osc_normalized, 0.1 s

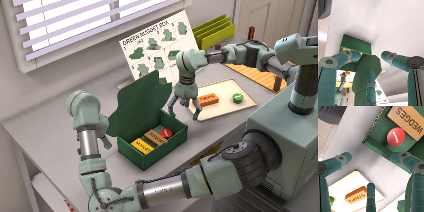R 501 -74 115, 0 1 -100, 100 6 0, 80, tips 0 -48 146, 41 24 147, -41 24 146. L 524 323 219, 24 -34 -91, 56 81 -16, 45, tips 0 30 146, 27 -15 147, -26 -15 147. Base. Camera -323 890 1164, 55 -55 -63, -70 -71 0

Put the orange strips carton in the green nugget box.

[0.014, -0.165, -0.005, 0.001, -0.008, 0.121, -0.13, 0.000, 0.000, 0.000, 0.000, 0.000, 0.000, 0.000, 0.000, 0.000, 0.000, 0.000, 0.000, 0.000, 0.000, 0.000, 0.37, 0.000, 0.000, 0.000, 0.000, 0.000, 0.000, 0.000, 0.000, 0.000, 0.000, 0.000, 0.000]
